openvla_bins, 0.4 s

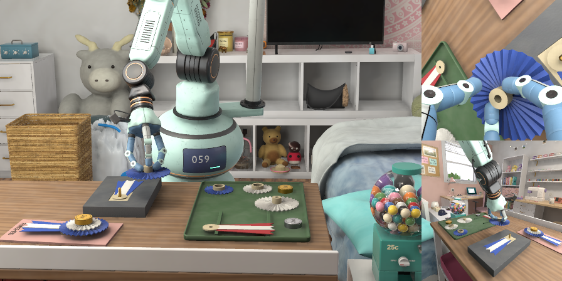R -161 61 1804, 14 92 -36, -15 37 92, 27, tips 0 -21 147, 19 11 147, -18 11 147. Camera 599, -2 -97 -23

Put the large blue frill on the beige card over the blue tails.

120 128 128 128 130 127 43 128 128 128 127 127 128 128 128 128
